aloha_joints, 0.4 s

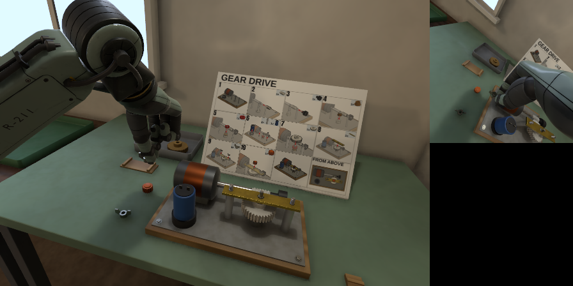R joints 61 13 110 25 -94 -37, 417 -394 150, 0 -1 -100, 96 -26 0, 0, tips 19 48 149, 22 65 150, 8 53 81, -13 50 72. Torso joints 720. Camera -3 -504 410, 88 -4 -47, -1 -100 7
[1.060, 0.226, 1.919, 0.442, -1.647, -0.647, 0.00, 0.019, 0.048, 0.149, 0.022, 0.065, 0.150, 0.008, 0.053, 0.081, -0.013, 0.050, 0.072, 0.720]

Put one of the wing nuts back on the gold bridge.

[1.181, 0.391, 1.673, 0.495, -1.627, -0.775, 0.00, 0.020, 0.053, 0.147, 0.023, 0.059, 0.148, 0.008, 0.053, 0.080, -0.013, 0.050, 0.071, 0.720]
